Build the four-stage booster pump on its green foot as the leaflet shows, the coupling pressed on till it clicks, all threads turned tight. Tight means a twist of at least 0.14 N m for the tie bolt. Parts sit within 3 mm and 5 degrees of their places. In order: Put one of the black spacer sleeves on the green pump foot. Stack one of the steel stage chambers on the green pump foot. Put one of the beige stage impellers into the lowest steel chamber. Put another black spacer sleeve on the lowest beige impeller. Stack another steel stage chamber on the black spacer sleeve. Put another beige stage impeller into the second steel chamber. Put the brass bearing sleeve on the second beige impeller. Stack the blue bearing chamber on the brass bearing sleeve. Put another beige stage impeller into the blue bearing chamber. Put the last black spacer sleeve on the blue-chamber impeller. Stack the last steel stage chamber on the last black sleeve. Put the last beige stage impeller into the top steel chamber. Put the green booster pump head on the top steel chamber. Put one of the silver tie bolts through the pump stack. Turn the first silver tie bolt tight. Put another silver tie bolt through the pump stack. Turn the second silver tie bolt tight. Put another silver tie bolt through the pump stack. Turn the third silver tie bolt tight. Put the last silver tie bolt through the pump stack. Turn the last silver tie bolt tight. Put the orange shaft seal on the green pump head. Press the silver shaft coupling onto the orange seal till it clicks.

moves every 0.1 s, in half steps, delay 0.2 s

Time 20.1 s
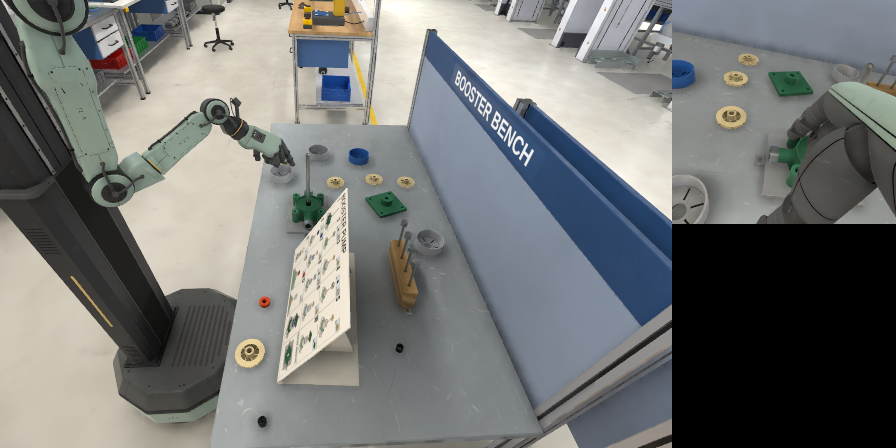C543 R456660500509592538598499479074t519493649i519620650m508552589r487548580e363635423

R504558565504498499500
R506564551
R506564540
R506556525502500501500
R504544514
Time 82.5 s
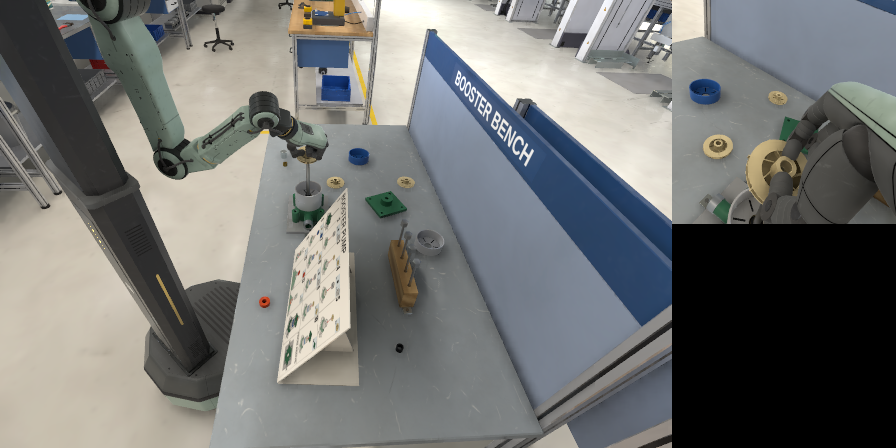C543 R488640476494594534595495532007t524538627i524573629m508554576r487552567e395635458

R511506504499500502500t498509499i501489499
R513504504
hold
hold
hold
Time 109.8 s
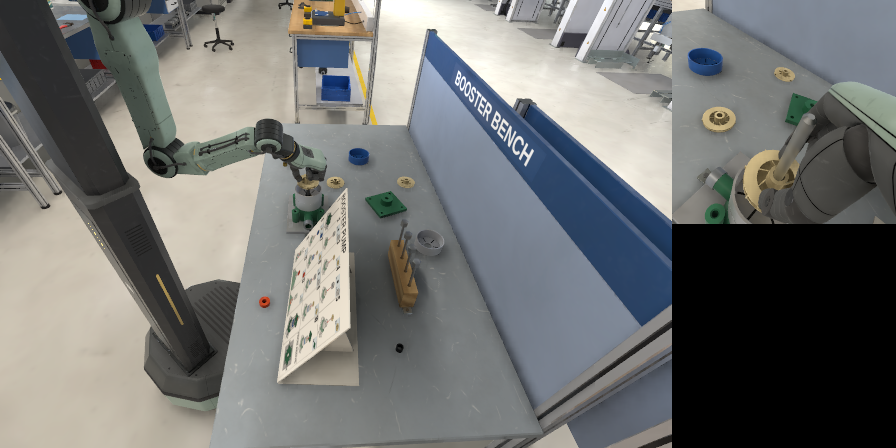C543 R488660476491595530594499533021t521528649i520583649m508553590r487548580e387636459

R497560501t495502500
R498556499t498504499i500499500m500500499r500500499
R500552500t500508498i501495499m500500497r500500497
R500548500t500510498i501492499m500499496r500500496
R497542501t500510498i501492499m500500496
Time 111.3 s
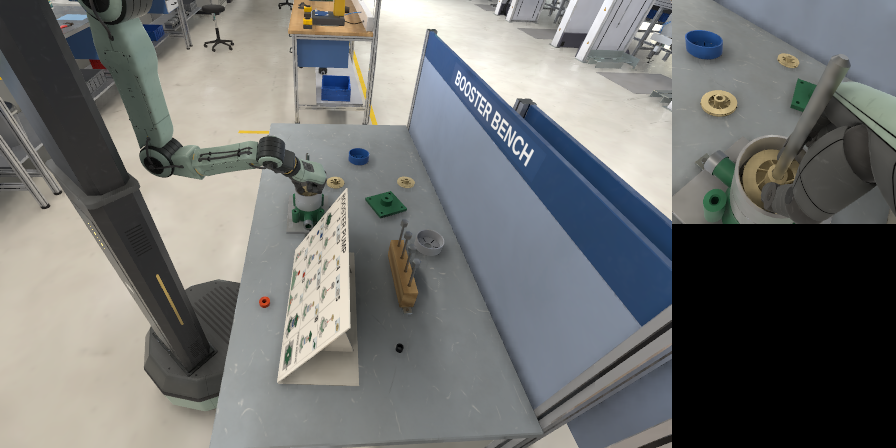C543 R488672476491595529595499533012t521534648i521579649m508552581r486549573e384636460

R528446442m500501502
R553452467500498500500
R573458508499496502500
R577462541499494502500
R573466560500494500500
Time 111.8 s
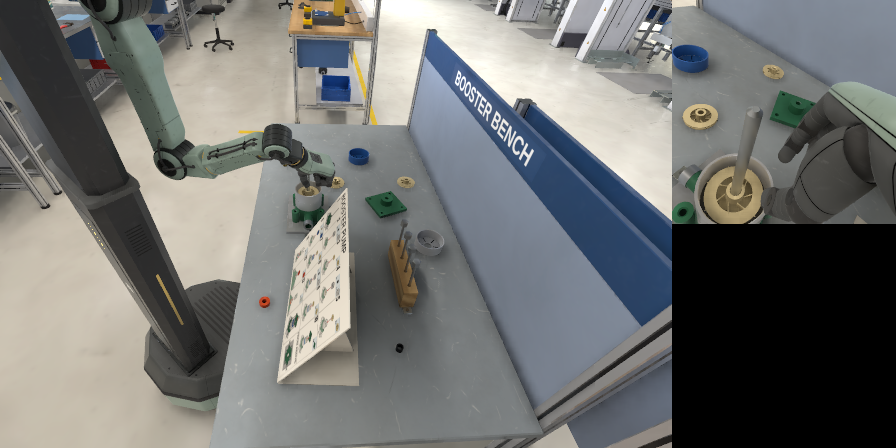C543 R496658468490595529594499533018t520530649i520582650m508553589r486549580e395636457

R562472572501494498500
R549480580501492498500
R521496589501492498500
R490512594501490498500
R460524588501490498500
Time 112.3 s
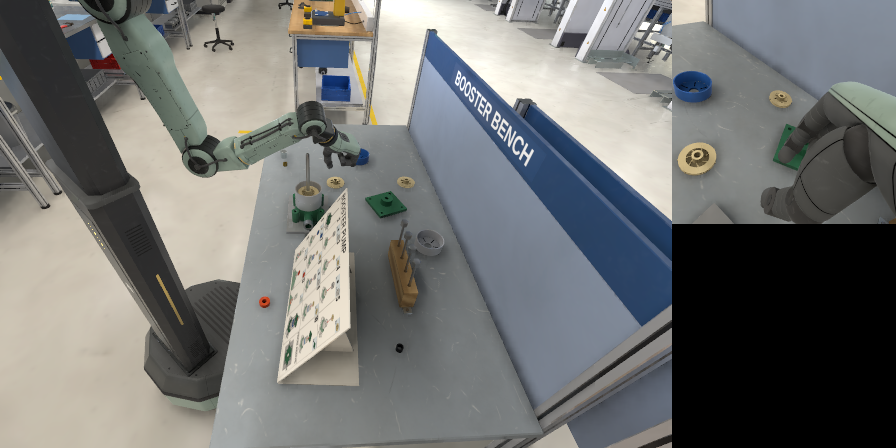C543 R513651487487595528592500540018t520530649i520582650m508553589r486549580e415633457

R442530578501492498500
R436534571503492499500
R435536569503490499500
R435538569503490499500
R437536569502492501500
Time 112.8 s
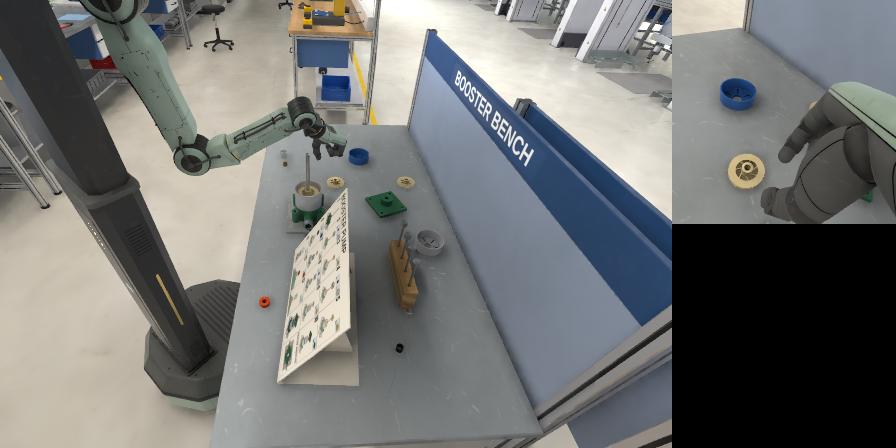C543 R500658509486595527588500548018t520530649i520582650m508553589r486549580e406634461

R437534569502492501500
R435536569500490500500
R435536569500490500500
R437536569503492499500
R437536569503492499500
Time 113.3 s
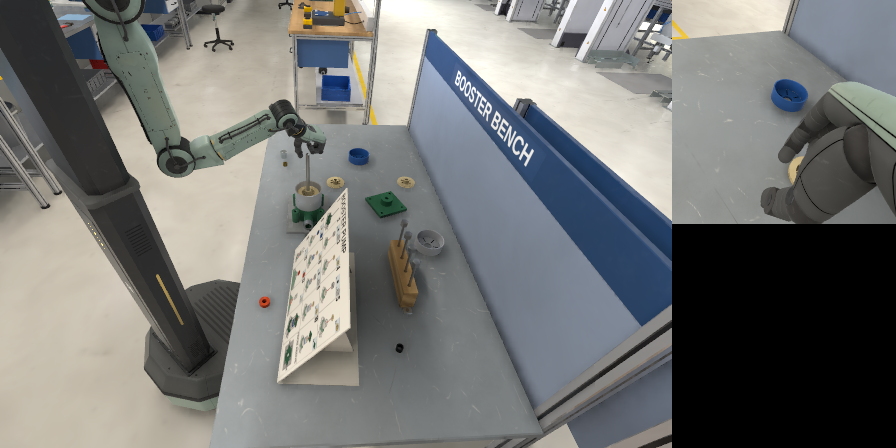C543 R482668528484595525583499556018t520530649i520582650m508553589r486549580e392636460

R435536569502490501500
R444544561502492501500
R453552552502494501500
R470552534
R485546518
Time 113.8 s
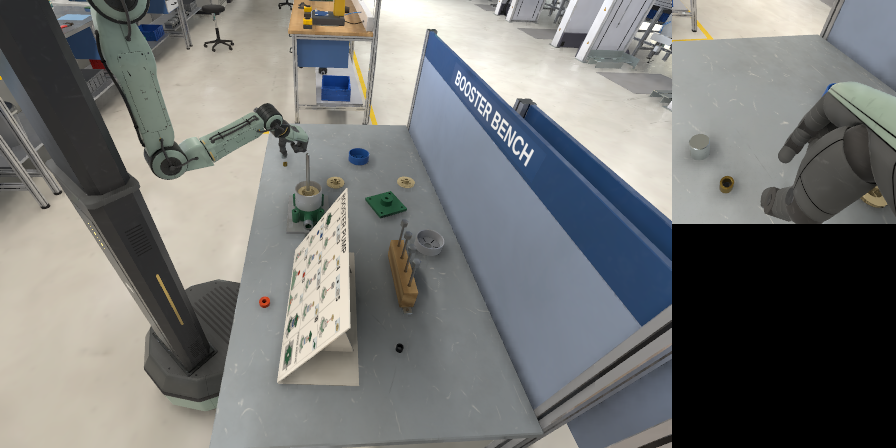C543 R464679545482595524579499562018t520530649i520582650m508553589r486549580e386636457

R496526507
R500508500
hold
hold
R489520520
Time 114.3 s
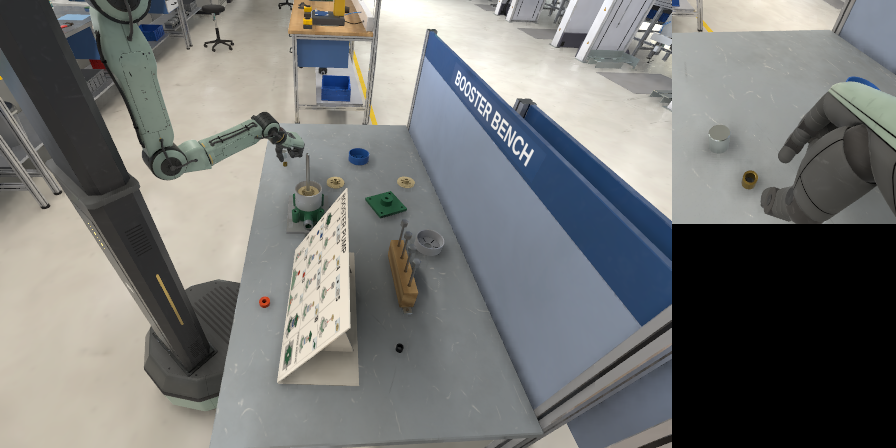C543 R461687549482595525578499563018t520530649i520582650m508553589r486549580e386636456

R482542536
R483548532
R490542518t500502500i500499500
R496528507t500505500i501496500
R499512502
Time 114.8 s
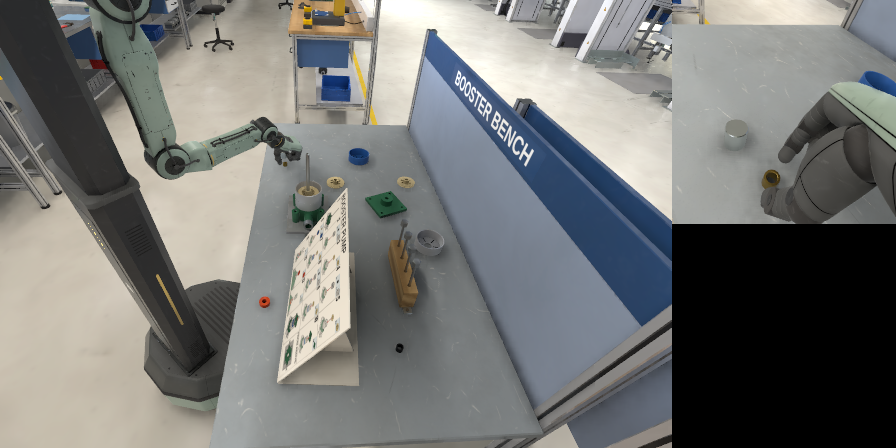C543 R458695555482595525578499563018t520530649i520582650m508553589r486549580e387636457

Rt500505500i501496500
Rt500504500i500496500
Rt500504500i500496500
Rt500504500i500496500
Rt499505500i500496500
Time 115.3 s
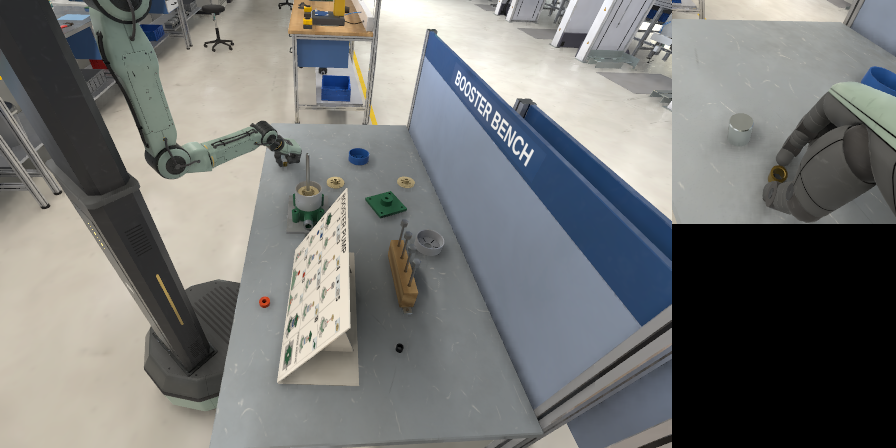C543 R458698555482595525578499563009t520537649i521577650m508553589r486549580e388636457

Rt499505500i500496500
Rt499503499i500497499
R500502500t500508497i501492497m500500498r500500497
R500498500t501513495i502487495m500500496r500500496
R501474498t501515495i502486495
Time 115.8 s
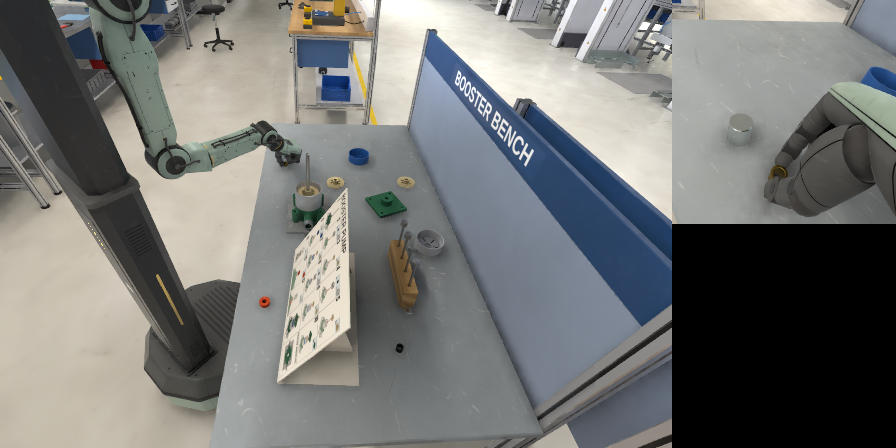C543 R458698555482595525578498563005t520540649i521574650m508553589r486549580e388636457

R503448491t501512497i502489497m500500496r500500496
R511432468500504500500t500507498i501494498m500500496
R519428443500508500500t500508498i501492498m500500496r500500497
R524430430500512500500t501510497i502490497m500500496r500501497
R528434423500512500500t501512497i502488497m500500496r500501497
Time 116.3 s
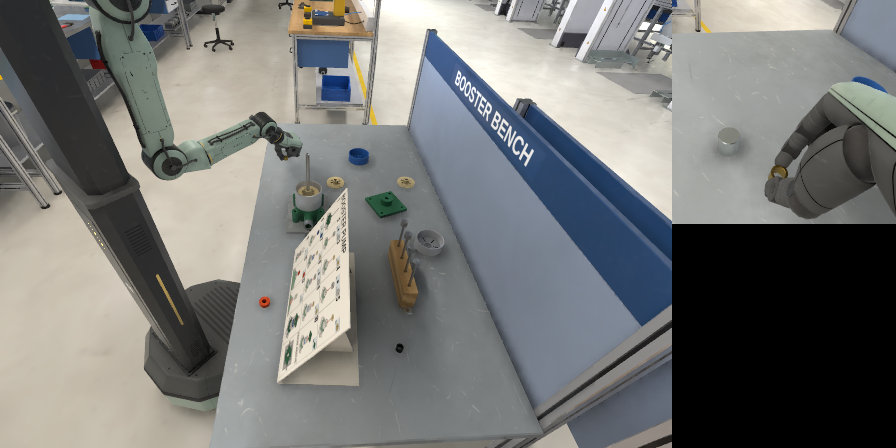C543 R459686550483595526579498561003t520541648i521573650m508553583r486549574e386636456

R529438421500512500500t501513496i502487496r500501497
R529438421497512501500t502514496i502486496m500500497r500501497
R529436421497512501500m500501497r500501497
R529436421500514500500r500501498
R529436421498514499500
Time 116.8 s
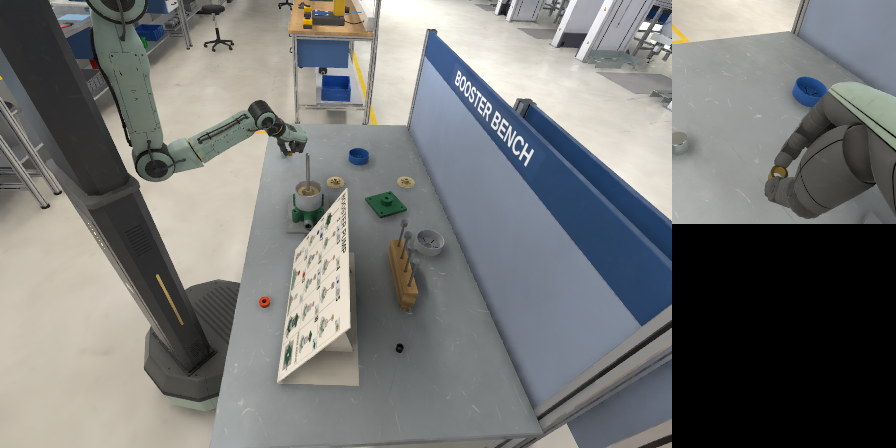C543 R467668530486595528586498551003t520541648i522572650m508553578r486550569e379635453

R529436421497512501500
R529436421497512501500
R529436419498512499500
R529436419500512500500
R529436419499512502500
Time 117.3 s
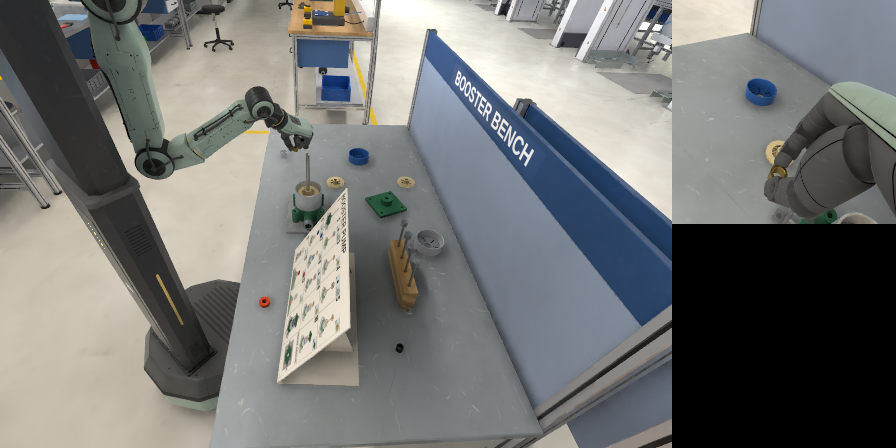C543 R476650508490595530592498540004t521541649i522572650m508554576r486551568e380635456

R529436421497512501500
R531438422497514501500
R531444420497512501500
R528456423498510499500
R521482444500508500500
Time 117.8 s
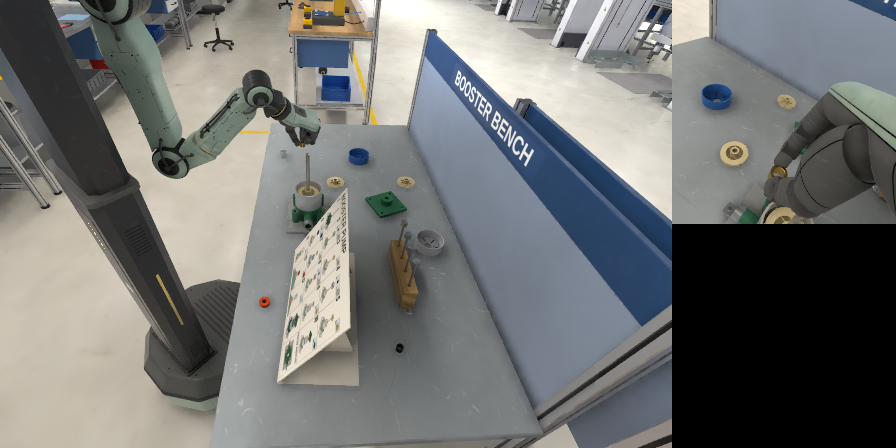C543 R484633487493595531596498528003t521541649i522572650m508554576r486551568e392636459

R513508467
R507512485t501512496i501489496r500501499
Rt501510497i501491497
R500500500498500499500t500505498i500495498m500500499
hold
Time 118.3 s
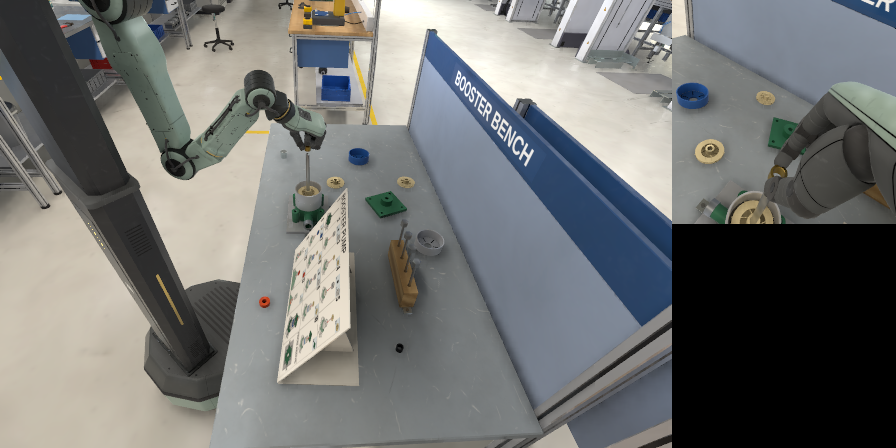C543 R488631476494595531597498524004t521541648i521572650m508554576r486552567e400635457

R500502500m500499500r500500501
R498508499
R497514501
R497520501
R500524500
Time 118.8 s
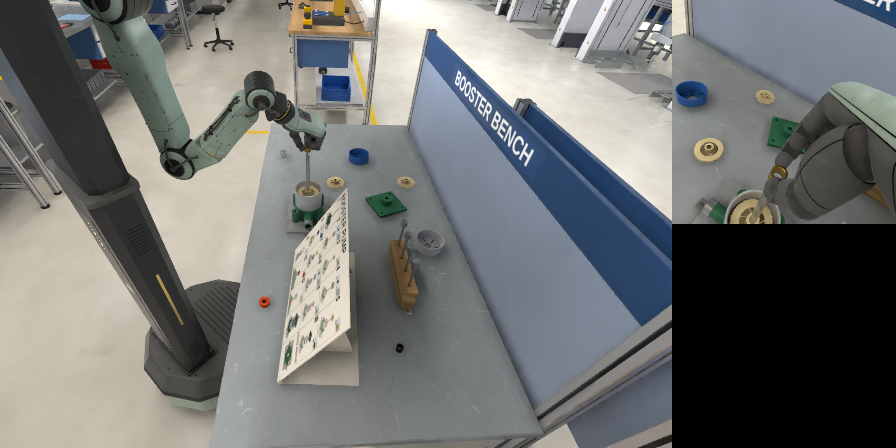C543 R488632476495595531597498524004t520540648i521573650m508553576r486552568e399635457

R500530500
R500538500
R500552500
R500566500
R498572499t500507499m500500501
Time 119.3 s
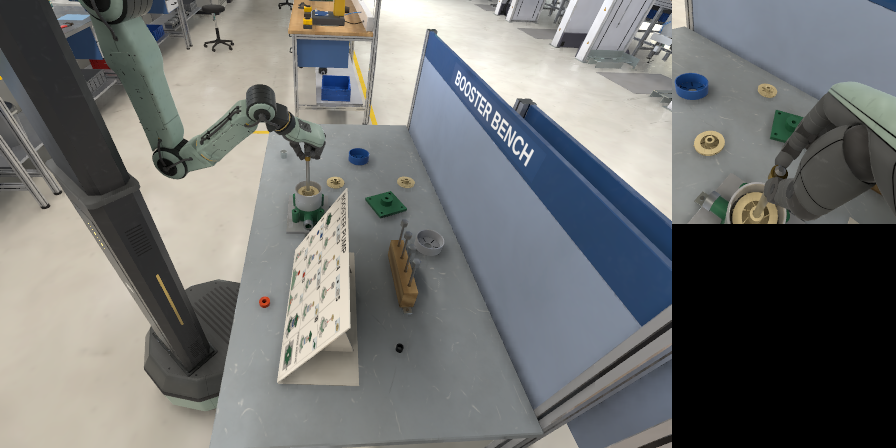C543 R488639476494595531597498524004t520540648i521573650m508553576r486552568e393636458

R500572500t500508498i501493498
R500572500t500510498i501491498m500501500
R500570500t501511497i502489497
R500556500t501513496i502488496
R498542499t501514496i502486496r500500499
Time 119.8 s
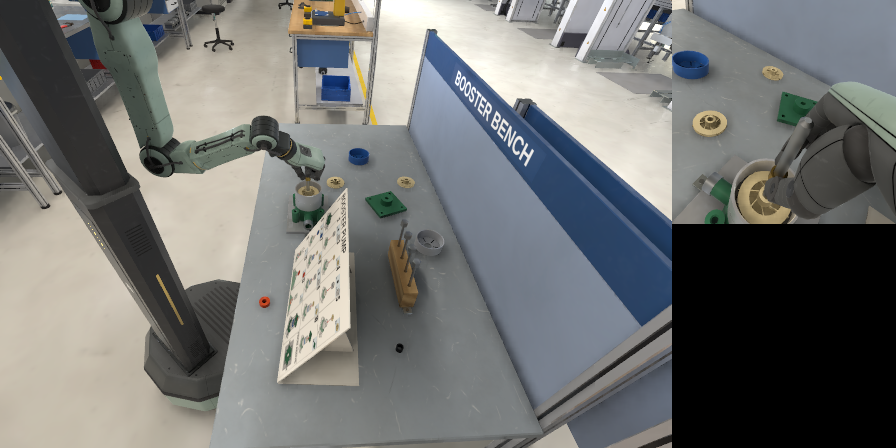C543 R488661476494595531597498524004t520541648i521573650m509554576r486552568e384636460

R500528500
R500518500t501509497i502491497
R500510500t500505498i501495498
Rr500500501
Rt500507498i500494498
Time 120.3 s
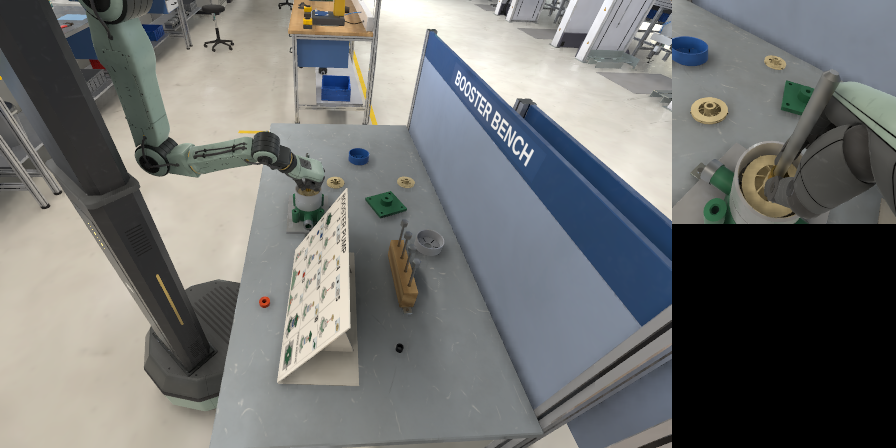C543 R488670476495595531597498524004t520541648i522572650m509554576r486552567e380635460

Rt500509498i501492498
Rt500511497i501490497
Rr500500499
R500502500499504502500t500505499i501495499
R498500499499510502500t500499500i500501500r500500501
R498500499500512500500r500500501
Rt500499500i500501500
Rt500499500i500501500
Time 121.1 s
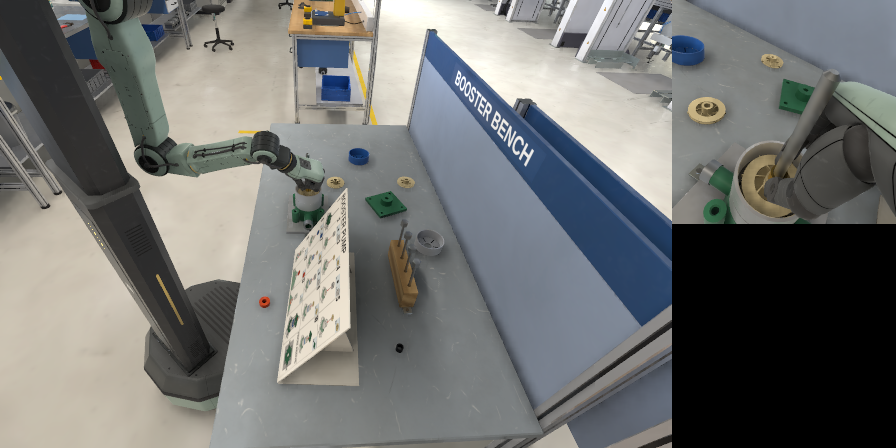C543 R488670476495595531598498522004t520540648i521573650m509554576r486552567e379635460

Rt500498500i500502500
R501490498t500494500i499505500m500500501r500499501
R501474496t499497500i499502500m500498505r500498505
R506460475t499496500i499503500m500496507r500497508
R515454442t499495500i499506500m499500506r500498508
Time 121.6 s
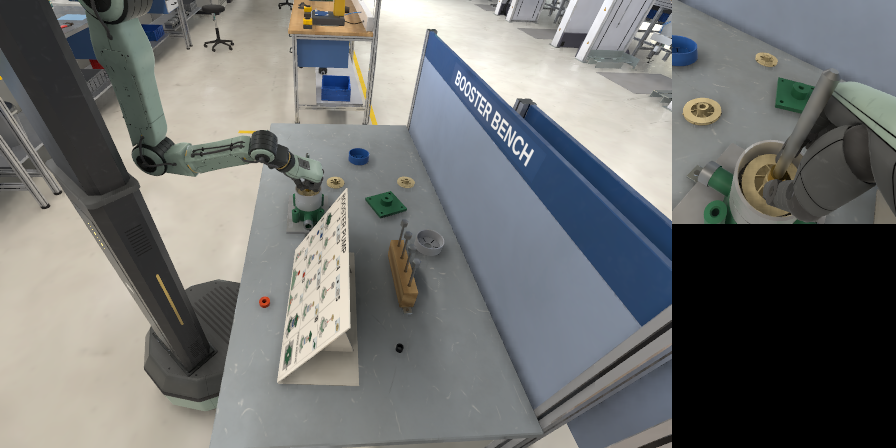C543 R488669476496595531598498518010t520537648i521576650m509554576r486552568e378635461

R539462448t500491500i499509500m500500504r500499506
R568480485t500489500i499511500m500500503
R585494522t500488500i499511500m500500503r500500502
R588500545502502501500t500488500i500511500m500500503
R588504553t500488500i500511500m500501504
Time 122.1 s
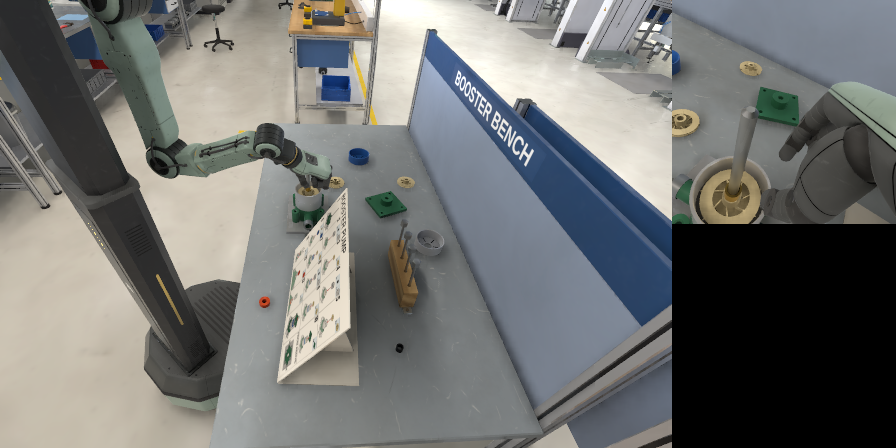C543 R496660467496595531598498518024t519527649i520587650m508552584r486549578e391636458

R585506556t500489500i500511500
R581508561500502500500t500489500i500511500
R574508567503504499500t500489500i500511500
R567510577t500488500i500511500
R556514584503504499500t500488500i500511500
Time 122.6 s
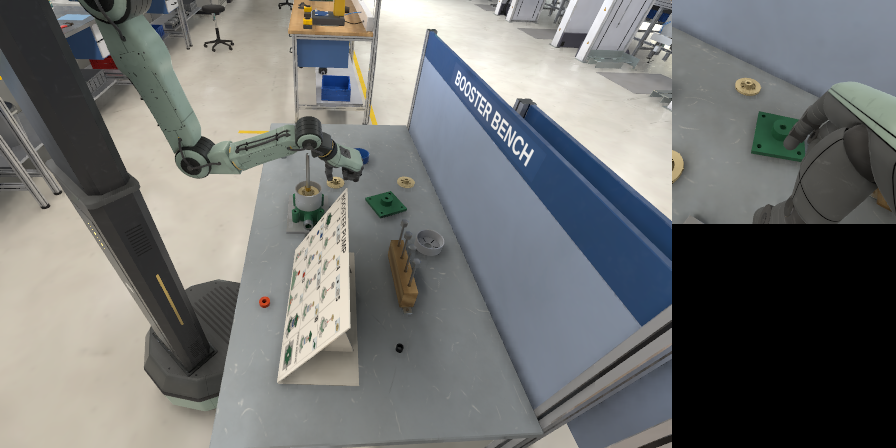C543 R520661482495595532599500517050t519509649i519604650m508553589r486549579e412633458

R544514589503504499500t500491500i500509500
R534514594504504499500t500495500i500504500
R524516599504504499500
R513520599504504499500
R508520602505504497500
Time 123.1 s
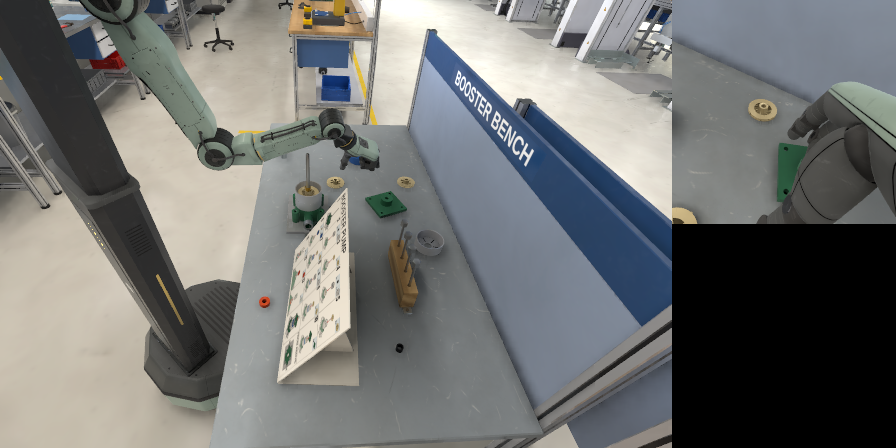C543 R533664502495594534599500514074t519494649i519620650m508553589r486549579e424630464

R506518601504504499500
R506518601504504499500
R506518601504504499500
R505518599504504499500
R505518599504504499500
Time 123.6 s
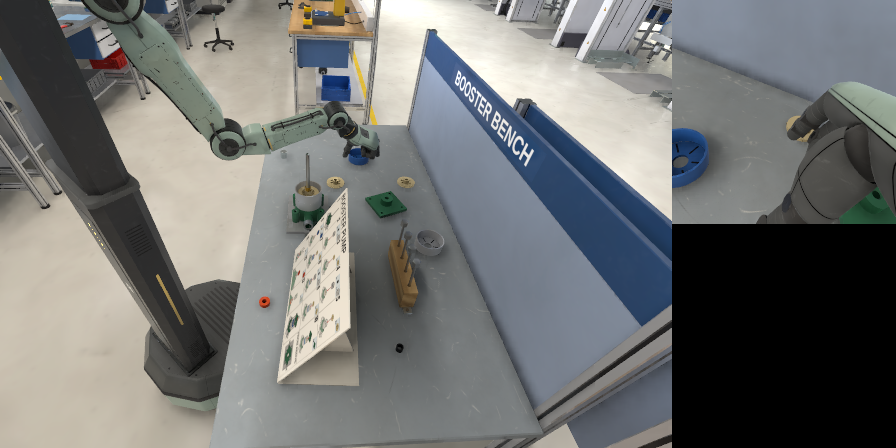C543 R536669533496592538599500511074t519493649i519619650m508553589r486549579e429627474

R504526594
R503538585504502499500
R502546562
R501548534
R497534514
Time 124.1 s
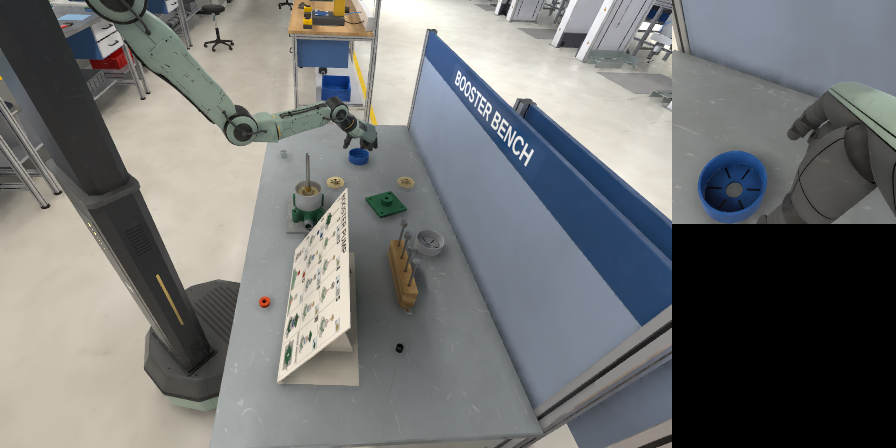C543 R537676559496591541600500508074t519493649i519619650m508553589r486549579e435621486

R497516501
hold
R498500499500502500500
R500500500
hold
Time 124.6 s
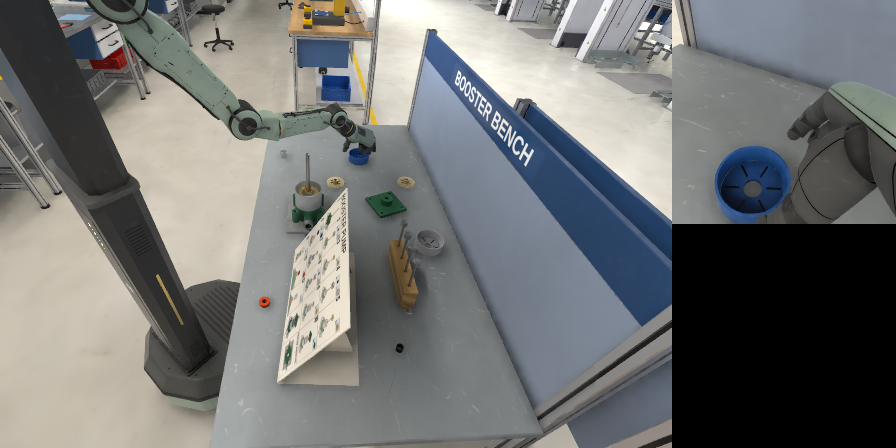C543 R537683564497591542600500508074t519493649i519619650m508553589r486549579e437619489

R502508511
R504520531
R502530537
R501534528
R501534515
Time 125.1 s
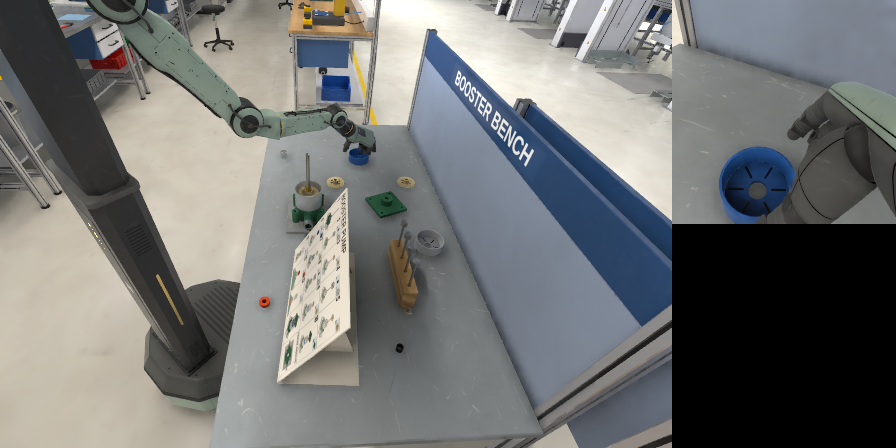C543 R538685567497591542600500507074t519493649i519619650m508553589r486549579e439617491

R501530504
R500522500t500504500i500496500
R498514499t500505500i500495500
R500506500i500496500
Rt500504500i500496500
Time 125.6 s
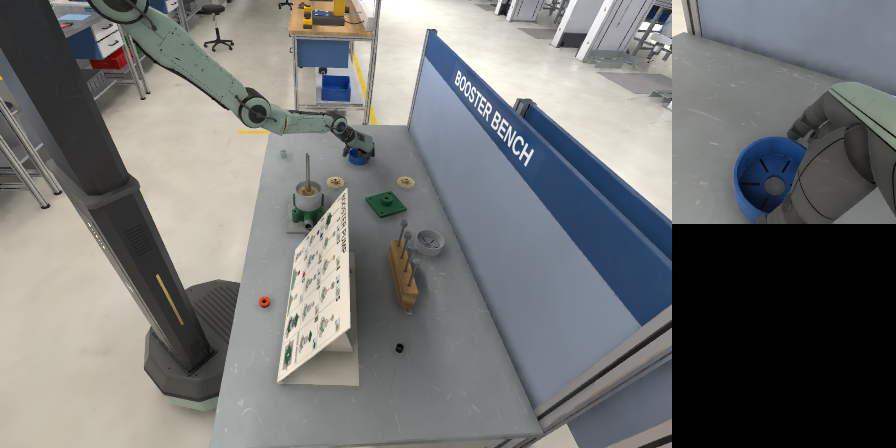C543 R538694571497591542600500507073t519494649i519618650m508553589r486549579e444612496

Rt500505500i500496500
Ri500496500
Rt500504500i500496500
Rt500499500i500496500
Rt500504500
Rt500515501i501487501m500500497r500500497
Rt501526500i502477500m500500496
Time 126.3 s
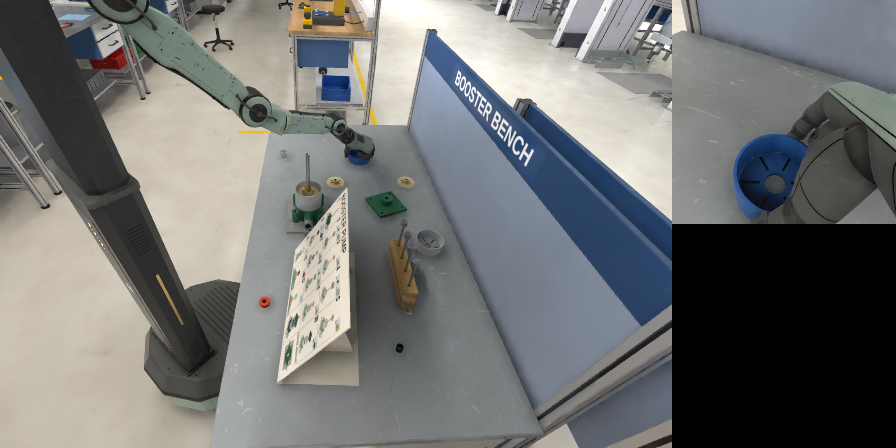C543 R538694571497591542600500507061t520501649i519609650m508553589r486549579e444611496

Rt501527500i502475500r500500496
Rt501527499i502473499m500500496r500500497
R498484499m500500496r500500497
R497458497m500500496r500501497
R494442485m500500496r500501497
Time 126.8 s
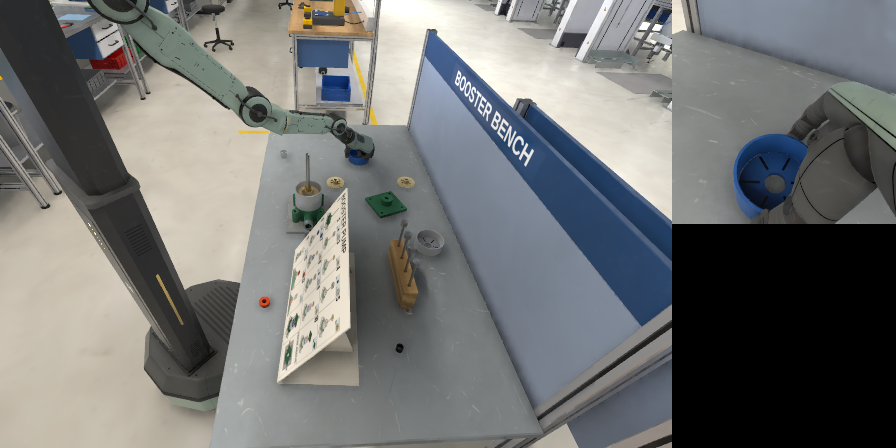C543 R538694571497591542600500507057t519504649i519608650m508553584r486549575e444611496

R486442468
R479448457500498500500t502526499m500500496r500501497
R477450448
R474450440m500501497r500501497
R468448432
